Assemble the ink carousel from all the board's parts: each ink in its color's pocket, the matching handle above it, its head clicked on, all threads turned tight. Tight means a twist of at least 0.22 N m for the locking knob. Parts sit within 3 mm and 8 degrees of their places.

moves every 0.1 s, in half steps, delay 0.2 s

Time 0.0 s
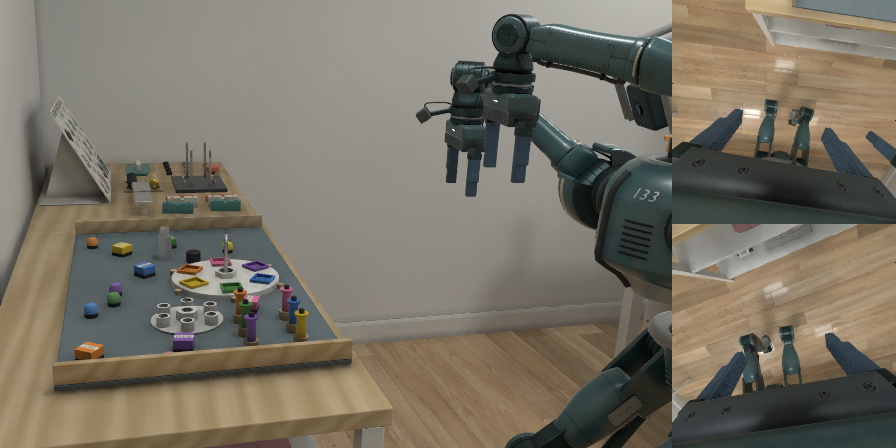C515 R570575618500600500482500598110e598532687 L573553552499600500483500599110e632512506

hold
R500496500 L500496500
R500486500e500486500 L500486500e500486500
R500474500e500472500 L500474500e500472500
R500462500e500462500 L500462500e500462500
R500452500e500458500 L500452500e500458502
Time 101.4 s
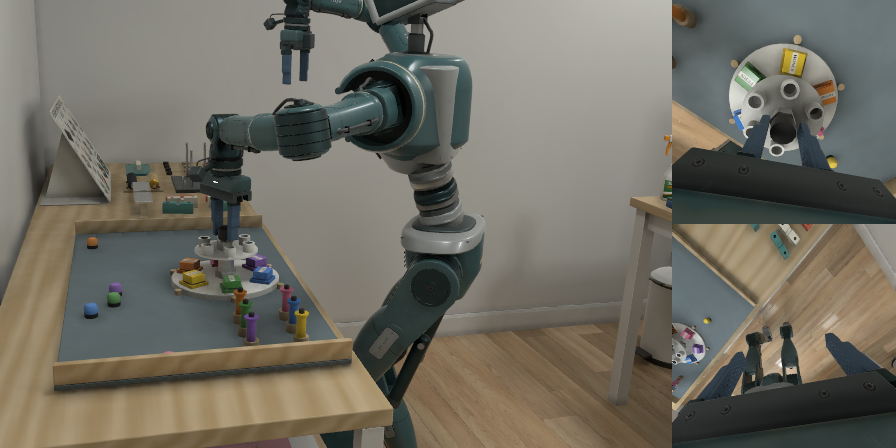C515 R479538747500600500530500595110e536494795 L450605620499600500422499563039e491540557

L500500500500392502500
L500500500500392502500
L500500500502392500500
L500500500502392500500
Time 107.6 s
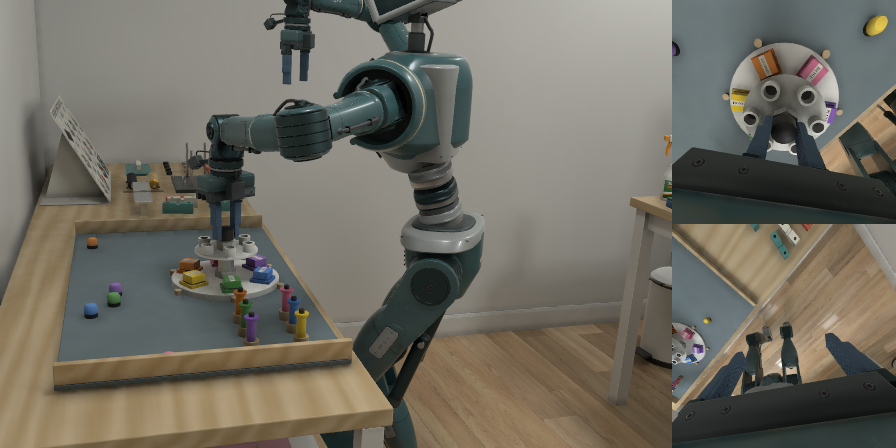C515 R479538747500600500530500595110e536493795 L451605619499600500575501566031e492540557

hold
hold
hold
L500500500500492500500
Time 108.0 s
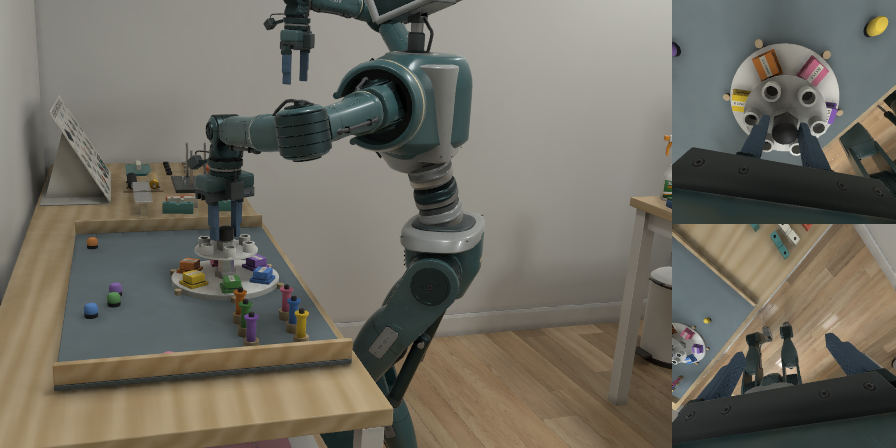C515 R479538747500600500530500595110e536493795 L450605619499600500575501566039e491540557

L500500500500454500500
L500500500500414500500
L500500500500396500500
L500500500500392500500
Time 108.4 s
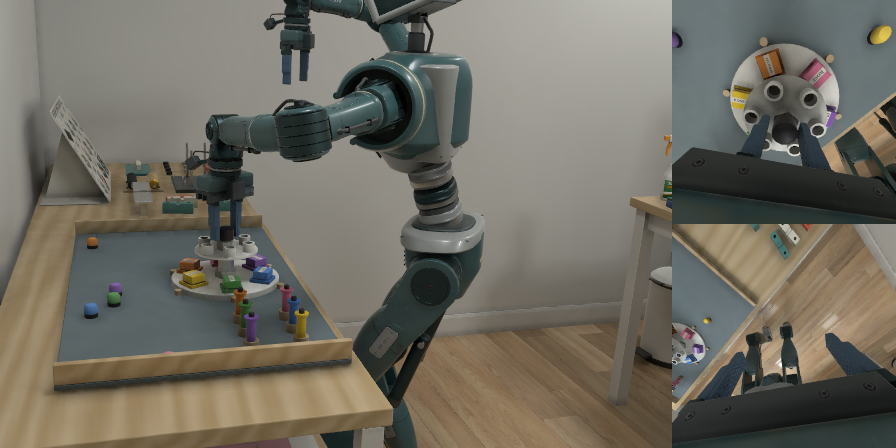C515 R479538747500600500530500595110e536493795 L450605619499600500557501582039e491540557

L500502500500392500500
L500500500500392500500
L500500502500392502500
L502500500500392502500
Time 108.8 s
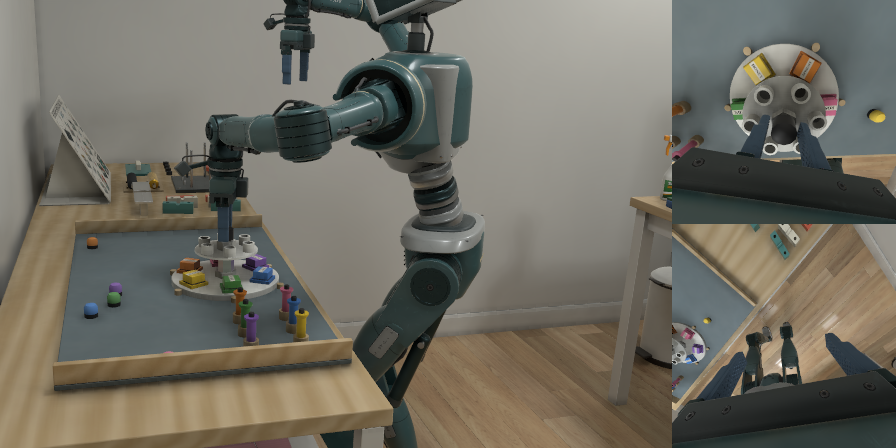C515 R479538747500600500530500595110e536493795 L450605619499600500479500598039e491541557

L502500500502392500500
L500500500502392500500
L500500500500392500500
L500500500500392500500
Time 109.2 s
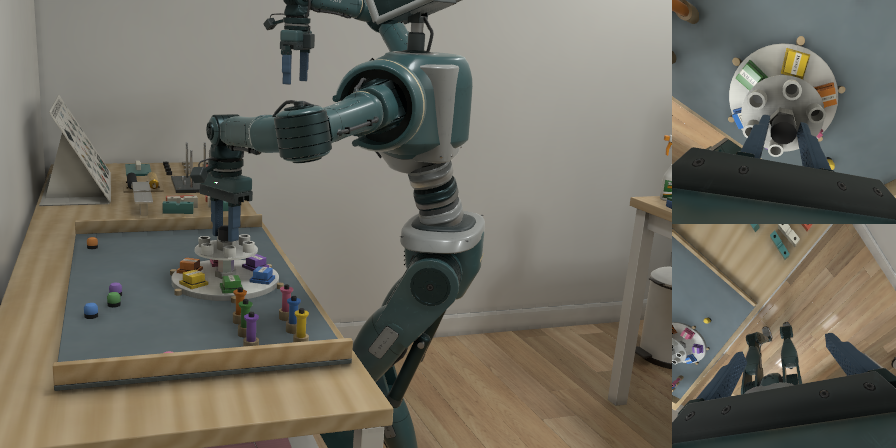C515 R479538747500600500530500595110e536493795 L451605620499600500420499560039e492541557

L500500500500392500500
L500500500500392500500
L500500500500392500500
L500500500500392502500
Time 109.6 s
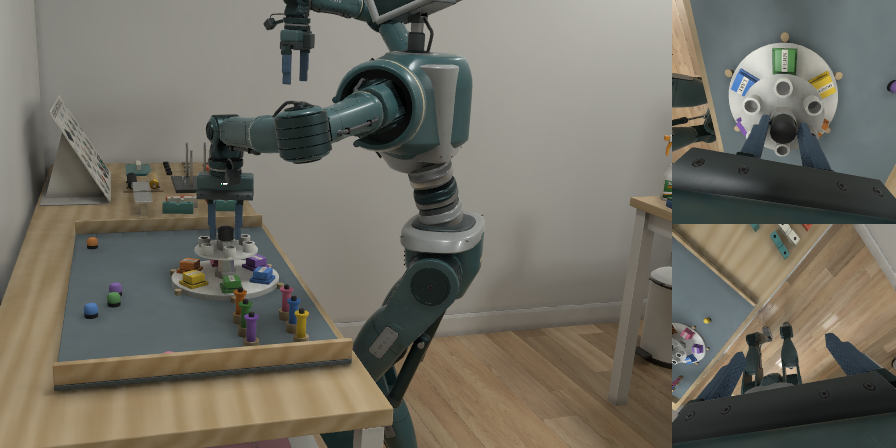C515 R479538747500600500530500595110e536493795 L450605619499600500402499482039e491541557

L500500500500392502500
L500500500502392500500
L500500500502392500500
L500500500500392500500
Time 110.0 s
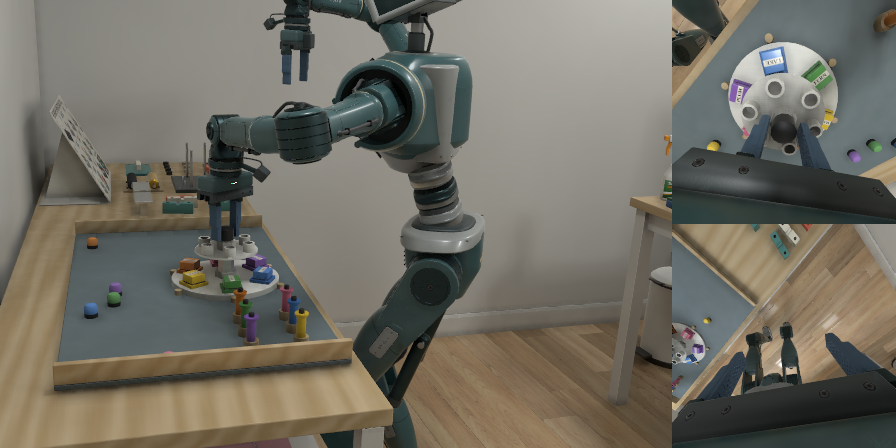C515 R479538747500600500530500595110e536493795 L450605619499600500455499411039e492541557

L500500500500392500500
L500500500500392500500e496494499
L500500500500392500500
L498500500500392500500
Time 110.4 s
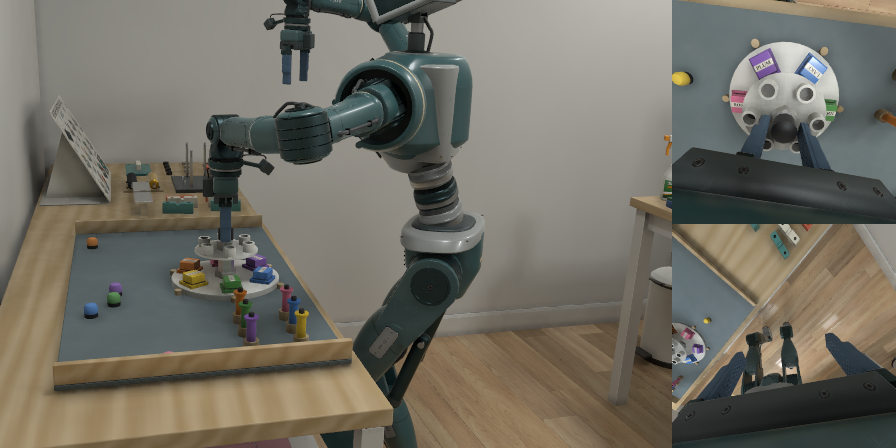C515 R479538747500600500530500595110e536493795 L451605619499600500535501406039e492541557

L500502500500392500500
L500500500500392500500
L500498500500392500500
L500500500500398500500
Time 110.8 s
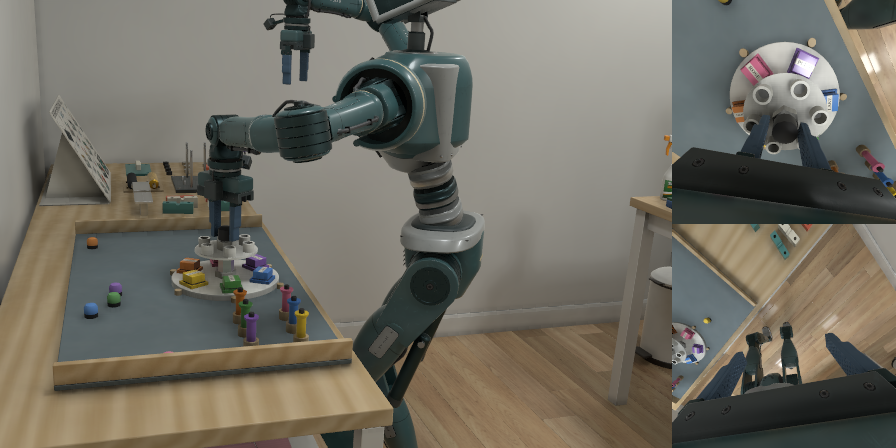C515 R479538747500600500530500595110e536493795 L450605619499600500592501462039e492541557

L502500500500438500500
L500500500500478500500
hold
L500500500500500500489
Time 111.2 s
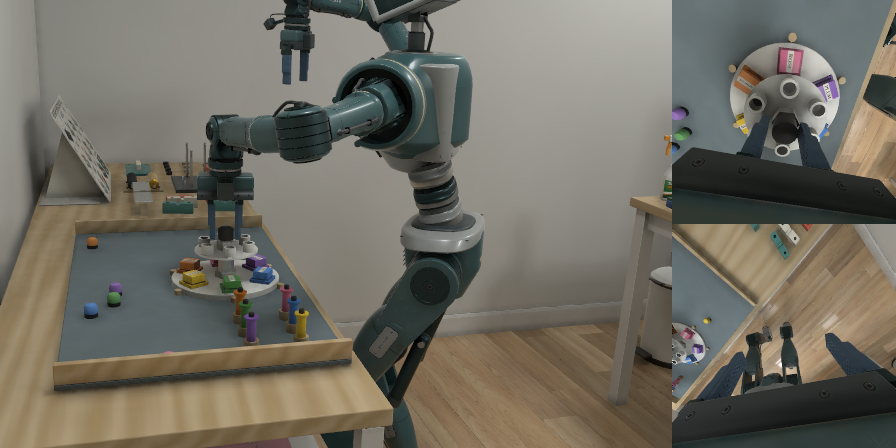C515 R479538747500600500530500595110e536493795 L450605619499600500598501519039e492541557

hold
hold
hold
hold
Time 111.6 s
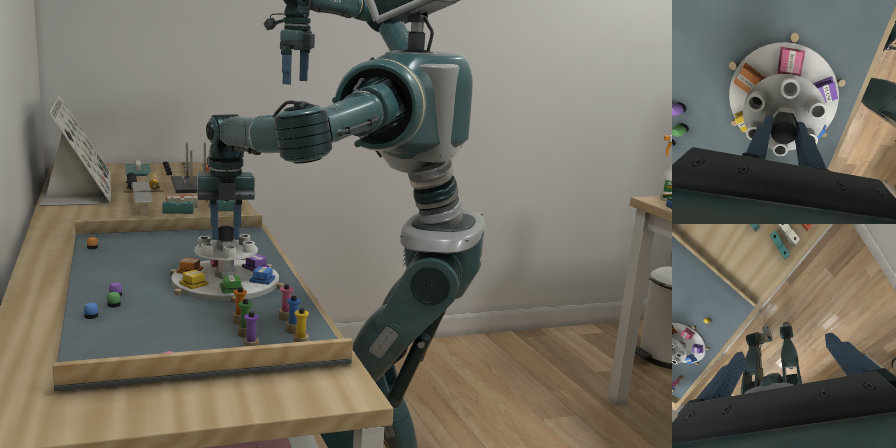C515 R479538747500600500530500595110e536493795 L451605619499600500598501520031e492541557

hold
L498500500500546500500
L498500500500592500500
L498500500500608500500
L498500500500610500500
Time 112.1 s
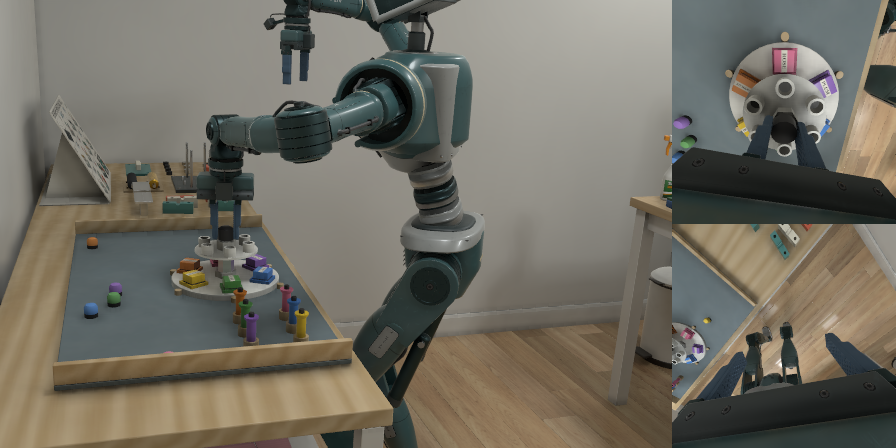C515 R479538747500600500530500595110e536493795 L451605619499600500599501487031e492541557

L498500500500610500500
L498500500500610500500
L498500500500610500500
L498500500500610500500
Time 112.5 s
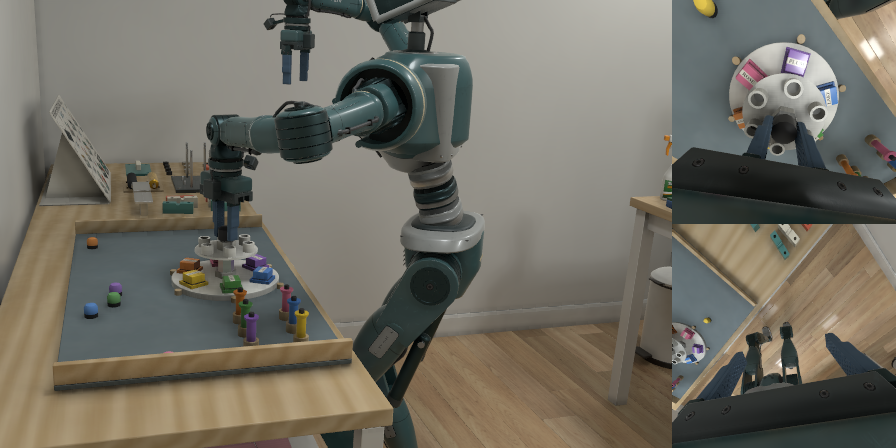C515 R479538747500600500530500595110e536493795 L451605619499600500566501425031e492541557

L498500500500610500500
L498500500500608500500
L498500500500610500500
L498500500500610500500
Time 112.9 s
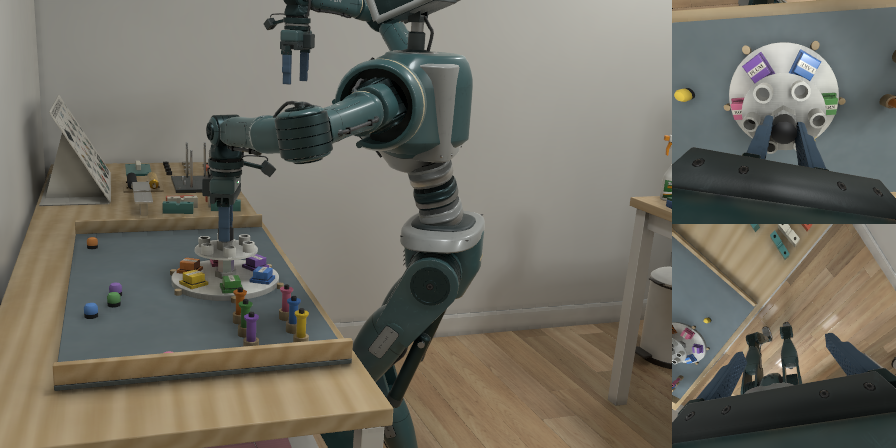C515 R479538747500600500530500595110e536493795 L451605619499600500480500402031e492541557

L498500500500610500500
L498500500500610500500
L498500500498610500500
Re500500498 L498500500498610500500e496494501
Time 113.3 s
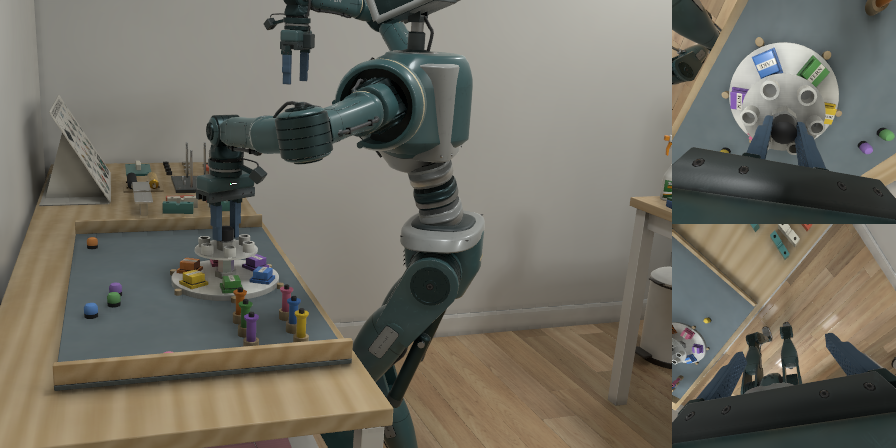C515 R479538747500600500530500595110e536493795 L451605619499600500414499448031e492541557

L498500500500610500500
L498500500500610500500
L498500500500610500500
L498500500500610500500
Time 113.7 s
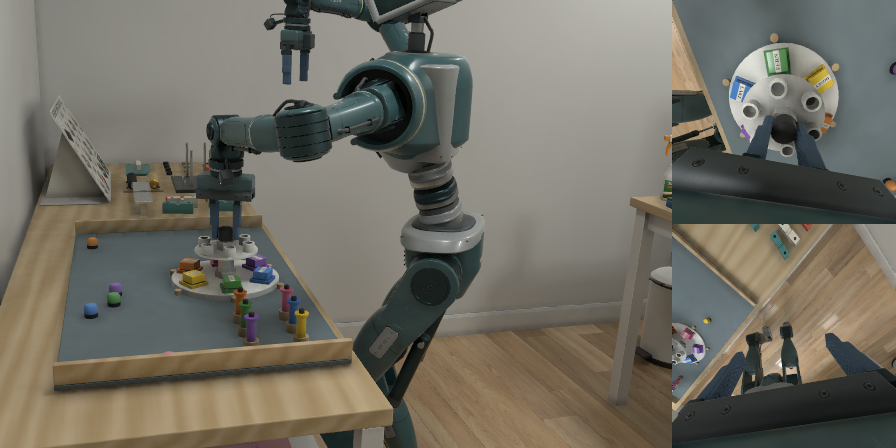C515 R479538747500600500530500595110e536493795 L451605619499600500404499527031e491541557

L498500500500608500500
L498500500500610500500
L498500500500610500500
L498500500498610500500
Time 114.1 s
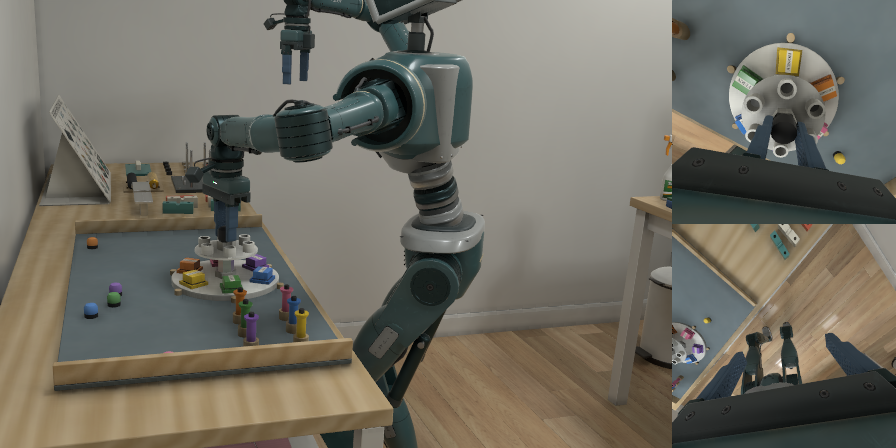C515 R479538747500600500530500595110e536493795 L451605619499600500455499589031e492541557

L498500500498610500500
L498500500500610500500
L498500500500610500500
L498500500500602500500
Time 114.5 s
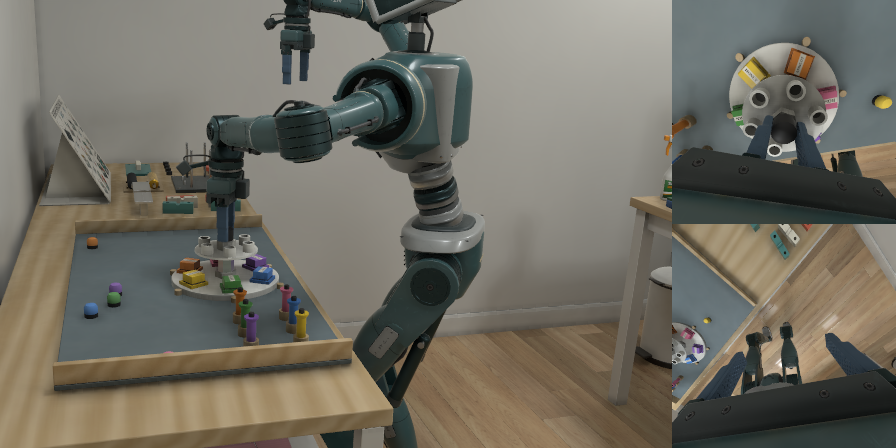C515 R479538747500600500530500595110e536493795 L451605619499600500535500594031e492541557

L498500500500564500500
hold
L498500500498504500500
hold
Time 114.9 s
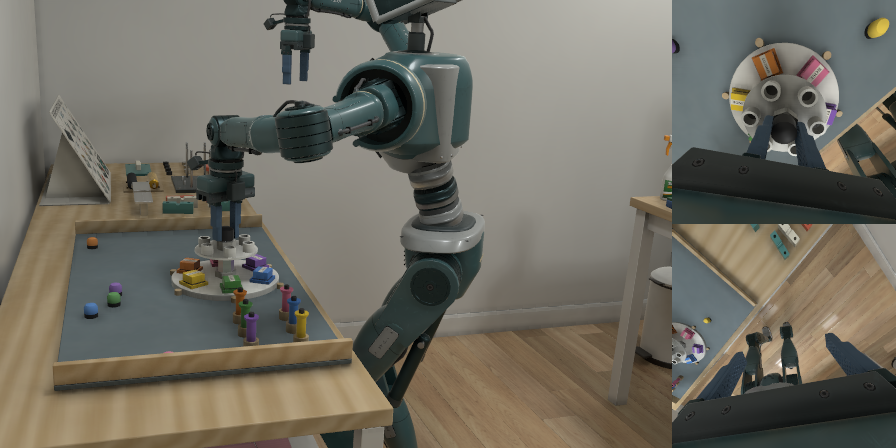C515 R479538747500600500530500595110e536493795 L451605619499600500575501567031e492541557

L498500500500500500500
hold
L498500500500500500508
hold
hold
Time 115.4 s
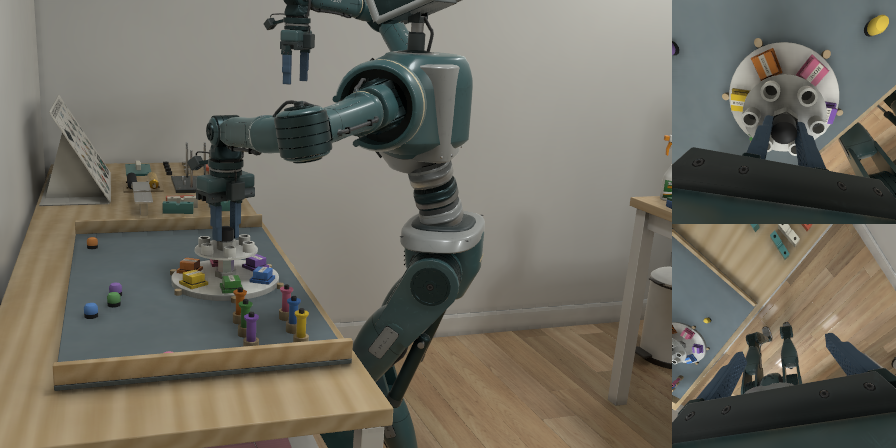C515 R479538747500600500530500595110e536493795 L451605619499600500575501566031e491541557

hold
L500500500500492500500
L500500500500456500500
L500500500500416500500
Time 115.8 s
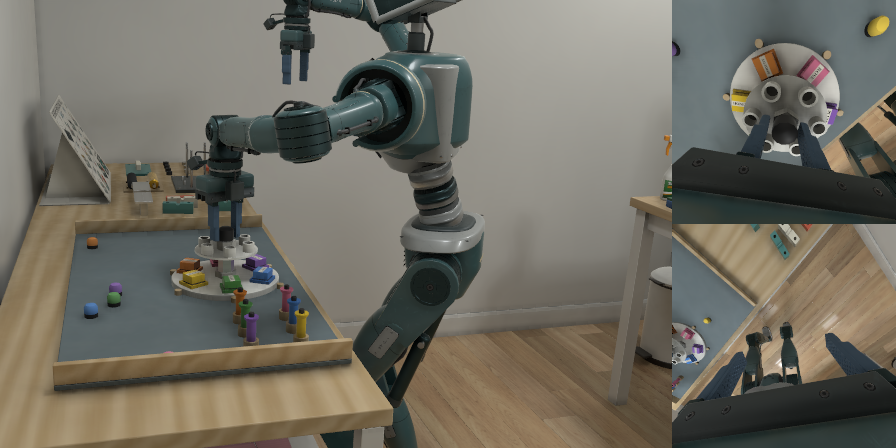C515 R479538747500600500530500595110e536493795 L450605619499600500573501568039e491541557

L502500500500398500500
L500500500500394502500
L500500500500394502500
L500500500502394500500
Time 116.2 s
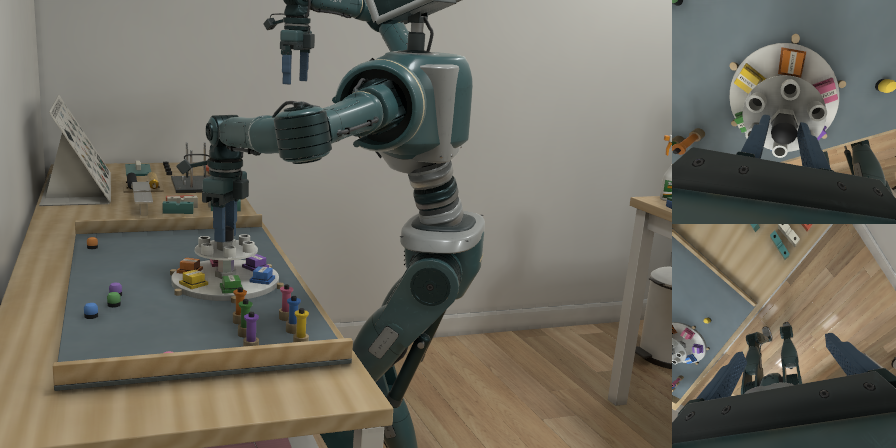C515 R479538747500600500530500595110e536493795 L450605619499600500511501599039e491541557

L500500500502394500500
L500500500500394500500
L500500500500394500500
L500500500500394500500
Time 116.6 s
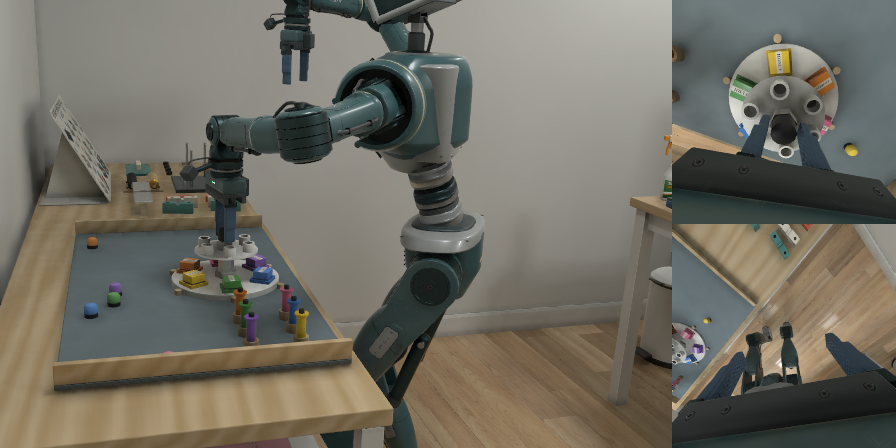C515 R479538747500600500530500595110e536493795 L450605619499600500436499577039e492541557

L500500500500394500500
Re502500500 L500500502500396500500e498492500
L500500502500394502500
L498500500500394502500
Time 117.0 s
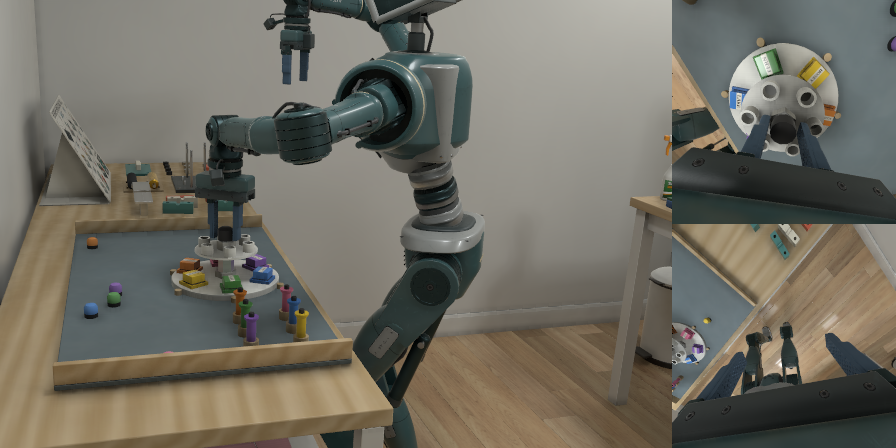C515 R479538747500600500530500595110e536493795 L451606620499600500400499507039e491541557

L502502498502394500500
L500500500502394500500
L500498500500394500500
L500500500500394500500
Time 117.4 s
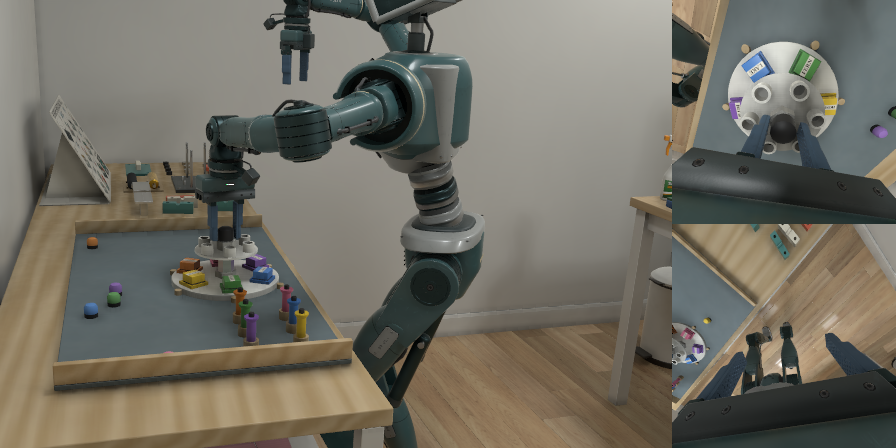C515 R479538747500600500530500595110e536493795 L450605620499600500426499433039e492541557

L500500500500394500500
L500500500500394500500
L500500500500394500500
L500500500500394500500
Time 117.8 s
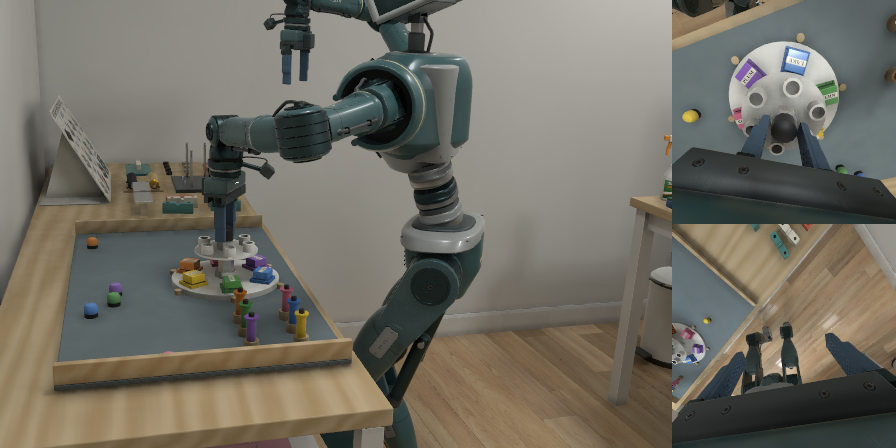C515 R479538747500600500530500595110e536493795 L450605620499600500497500400039e491541557

L500500500500394500500
L500500500500394500500
L500500500500394500500
L500500500500402500500
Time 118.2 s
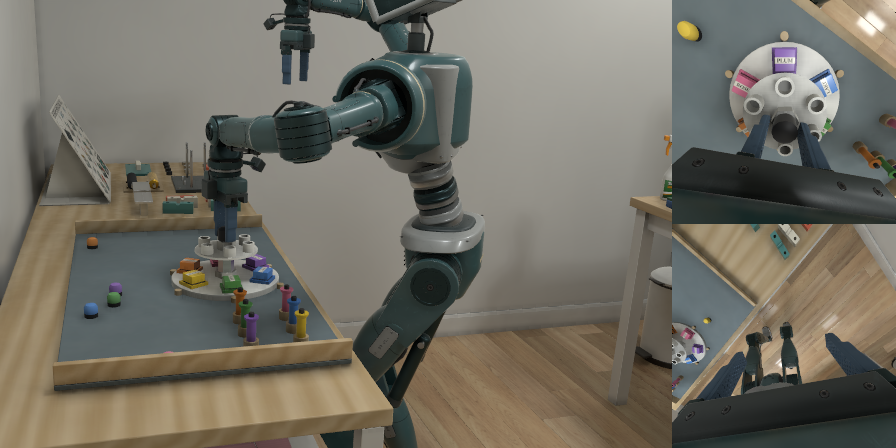C515 R479538747500600500530500595110e536493795 L450605620499600500570501428039e491541557

L500500500500440500500
L500500500500478500500
hold
L500500500500500500489
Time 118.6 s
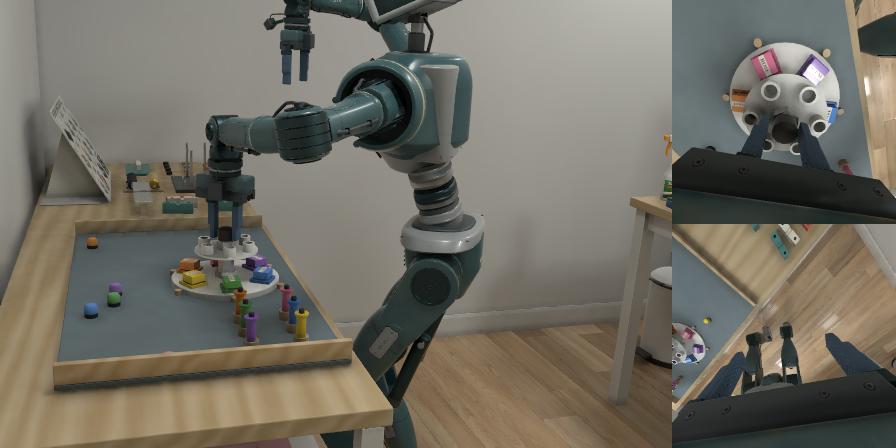C515 R479538747500600500530500595110e536493795 L450605619499600500595501469039e491541557

hold
hold
hold
hold
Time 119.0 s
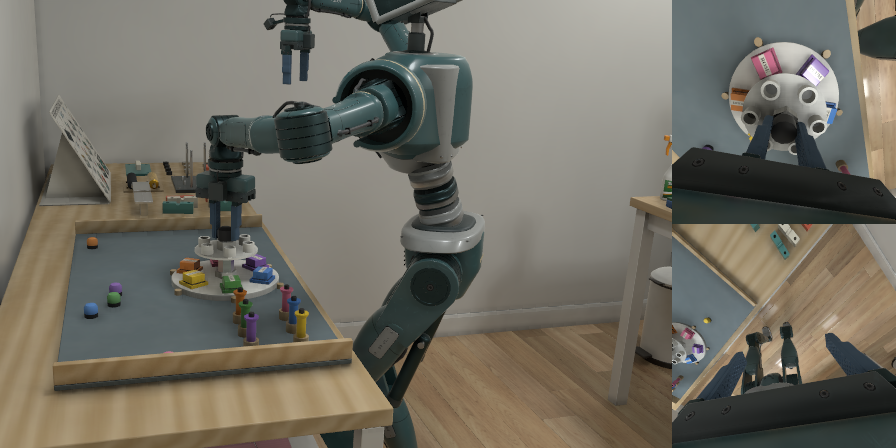C515 R479538747500600500530500595110e536493795 L451605619499600500595501469031e492541557

hold
L498500502500546502500
L498500502500590502500
L498500502500606500500
L498500502500608500500
L498500500500608500500
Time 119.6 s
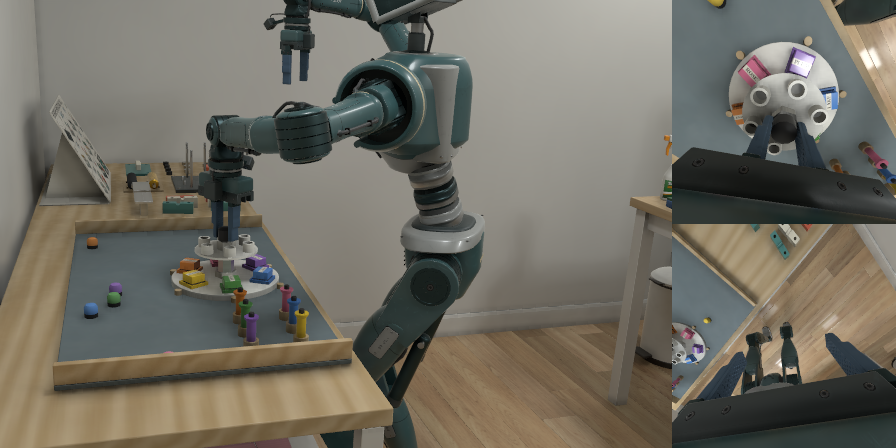C515 R479538747500600500530500595110e536493795 L451605619499600500566500425031e491541557

L498500500500606500500
L498500500500606500500
L498500500500608500500
L498500500500608500500
